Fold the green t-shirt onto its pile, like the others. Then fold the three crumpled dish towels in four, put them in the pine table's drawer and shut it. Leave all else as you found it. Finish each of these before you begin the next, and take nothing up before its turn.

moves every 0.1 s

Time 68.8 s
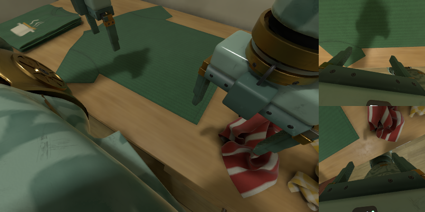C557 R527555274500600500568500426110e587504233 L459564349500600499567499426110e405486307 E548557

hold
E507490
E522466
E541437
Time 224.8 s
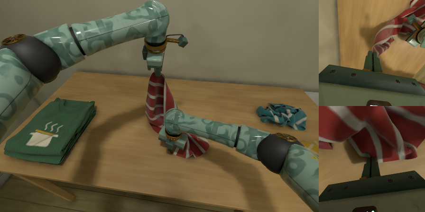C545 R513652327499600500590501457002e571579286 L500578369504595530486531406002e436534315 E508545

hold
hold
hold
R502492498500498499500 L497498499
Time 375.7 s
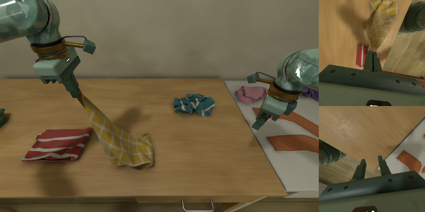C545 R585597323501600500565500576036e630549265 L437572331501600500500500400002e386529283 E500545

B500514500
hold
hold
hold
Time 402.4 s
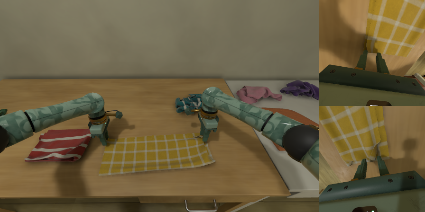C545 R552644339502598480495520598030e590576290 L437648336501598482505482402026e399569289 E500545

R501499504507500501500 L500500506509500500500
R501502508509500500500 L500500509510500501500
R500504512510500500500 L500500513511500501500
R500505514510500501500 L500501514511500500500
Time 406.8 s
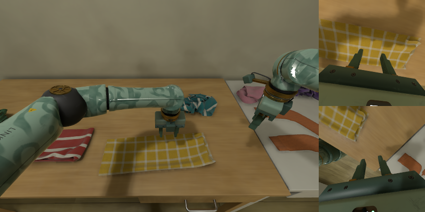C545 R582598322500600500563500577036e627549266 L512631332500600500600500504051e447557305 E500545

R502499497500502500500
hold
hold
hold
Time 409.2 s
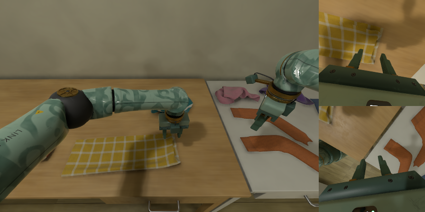C545 R583598322500600500565500576036e628549265 L514631332500600500600500506051e449558304 E500545

L504526500500500501500
L505530500500500502500
L505527500
L503523500
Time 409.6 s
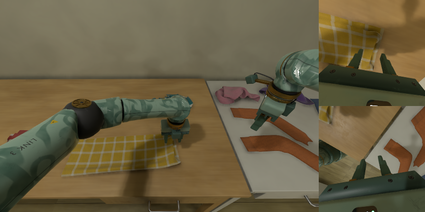C545 R583598322500600500565500576036e628549265 L516643332498600500600502506051e455565301 E500545

L501520500500500500500
L501517500
L500515499
L500511499
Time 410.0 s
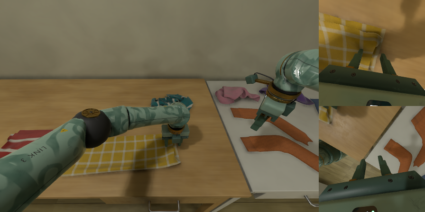C545 R583598322500600500565500576036e628549265 L517650332498600499600502506051e458570298 E500545

L500509499
L500505500
hold
hold
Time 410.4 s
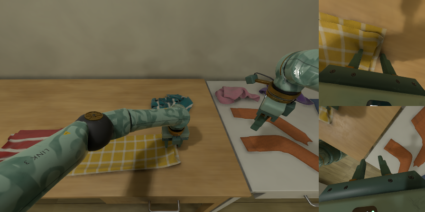C545 R583598322500600500565500576036e628549266 L517652332498600500600502506051e460571298 E500545

L500503500500500500500
hold
L499503500500500499493
L497504500
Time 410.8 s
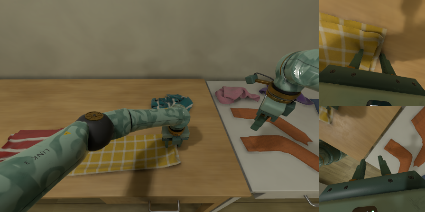C545 R583598322500600500565500576036e628549266 L517652332498600500600502506044e460571298 E500545

L496504499500500500493
L495504499
L495504499500499500493
L494504499
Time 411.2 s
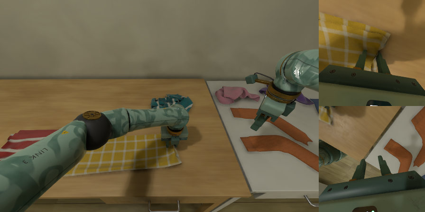C545 R583598322500600500565500576036e628549266 L515652332497600500600503507029e458571298 E500545

L494504499500500501492
L493504499
L494504499500500501493
L494504500
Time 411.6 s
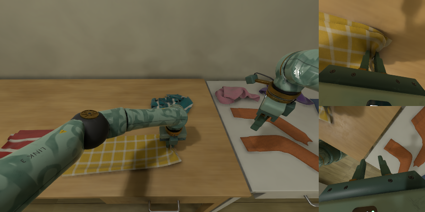C545 R583598322500600500565500576036e628549266 L513652332496600500600504506014e457571299 E500545

L494504500499500502495
L493504499499500503500
L494504499500500503495
L494504499500500502495
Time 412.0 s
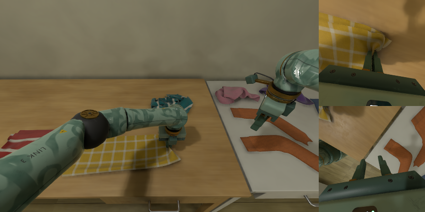C545 R583598322500600500565500576036e628549266 L512652332493600500600507506004e457570299 E500545

L494504499
hold
hold
L497504499500500500490
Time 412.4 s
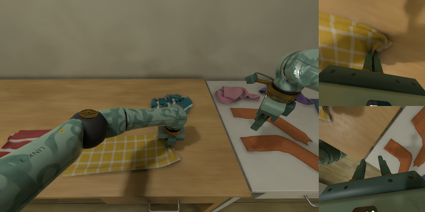C545 R583598322500600500565500576036e628549266 L511652332492600500600508506004e456570299 E500545

hold
hold
hold
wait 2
L497495500500500498500
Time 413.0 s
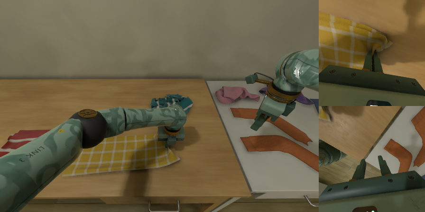C545 R583598322500600500565500576036e628549266 L511652332493600500600507506004e456570299 E500545

L496486500500500496500
L497479500500499494500
L498477499500499494500e479485508
L498477499500500494500
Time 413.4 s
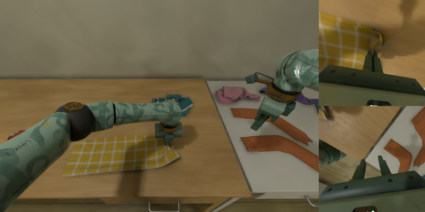C545 R583597322500600500565500576036e628549265 L510645332500600500600500507004e447566302 E500545

L498479500500500495500
L499487500500500496500
hold
L500499499
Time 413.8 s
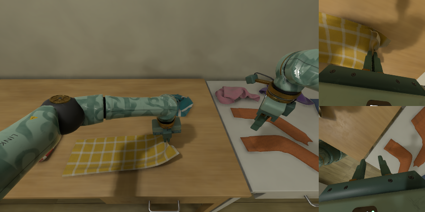C545 R583598322500600500565500576036e628549265 L509639332506600501600494507004e442563304 E500545

hold
hold
hold
hold
L491486499500500498500
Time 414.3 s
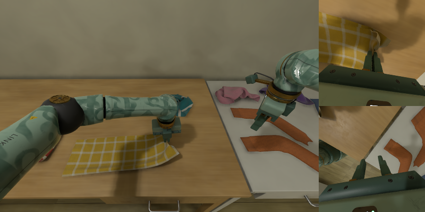C545 R583598322500600500565500576036e628549265 L509639331506600500600494507004e442563303 E500545

L482472498500500496500
L476466498500500494500
L474467497500500494500
L471467497500500494500
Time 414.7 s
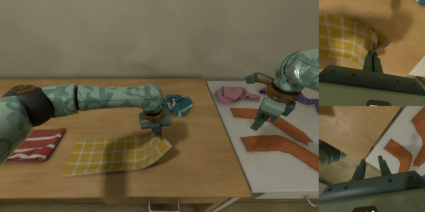C545 R583598322500600500565500576036e628549265 L499625331514599502599486506004e427556304 E500545

L468467497500500494500
L464467497500500494500
L462470496500500494500
L462476496499500494500
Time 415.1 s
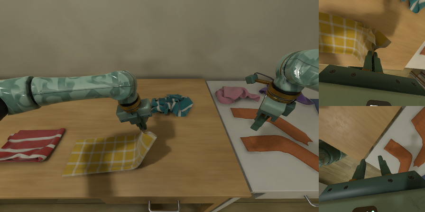C545 R583598322500600500565500576036e628549265 L483612330522597502597477507004e407550300 E500545

L462483496499501494500
L463488497500501494500
L464491496500500494500
L465493496500500494500
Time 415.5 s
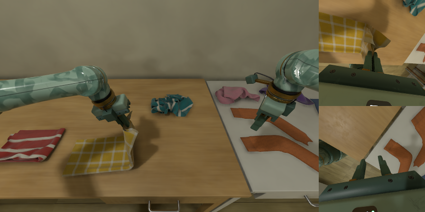C545 R583598322500600500565500576036e628549265 L468607329531595502595469506004e391549290 E500545

L464494497500500494500
L463496497500500494500
L463499496500500494500
L461505496501500493500
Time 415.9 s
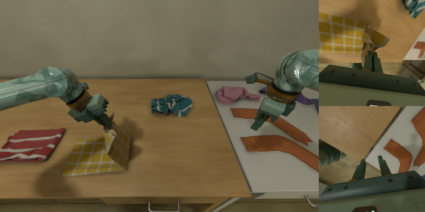C545 R583598322500600500565500576036e628549265 L452606328539592503592461506004e379549278 E500545

L460510497501500493500
L459516497500500493500
L459520497500500492500
L460524496501500492500
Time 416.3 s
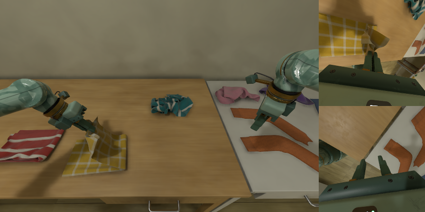C545 R583598322500600500565500576036e628549265 L435614327550587503587450506004e371552265 E500545

L462524496501500493500
L476515497
L492505499500500498500
L500500500
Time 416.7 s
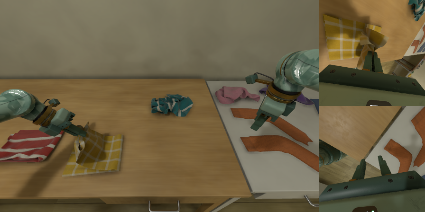C545 R583598322500600500565500576036e628549265 L426619326555584503584445505004e368554260 E500545

hold
hold
hold
hold
hold
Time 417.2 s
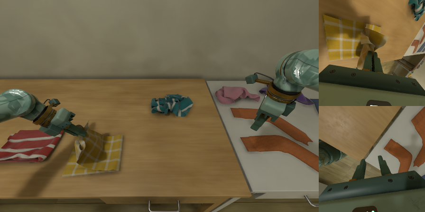C545 R583598322500600500565500576036e628549265 L427619326554584503584445505004e368554260 E500545

L492507497501500496500
L485515495501500493500
L482519495501499492500
L483519495500500494500
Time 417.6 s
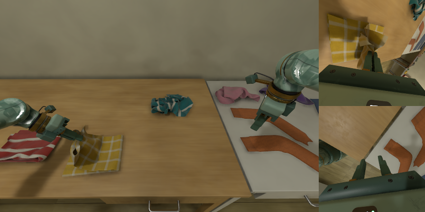C545 R583598322500600500565500576036e628549265 L421626325562579504578438505004e368556257 E500545

L485519496500500496500
L488520498
L490521499
L491521499500500501500
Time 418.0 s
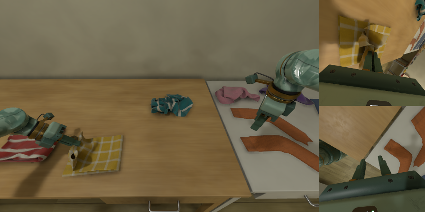C545 R583598322500600500565500576036e628549265 L416634324564577504577436505004e368559257 E500545

L492521498500500503500
L493521499500500505500
L494523499500500507500e504503507
L495521500500500508500e504502507
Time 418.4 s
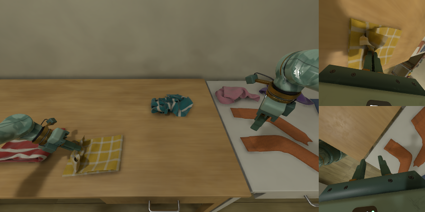C545 R583598322500600500565500576036e628549265 L413644324558582504582442505004e370562259 E500545

L496513500500500506500
hold
hold
hold
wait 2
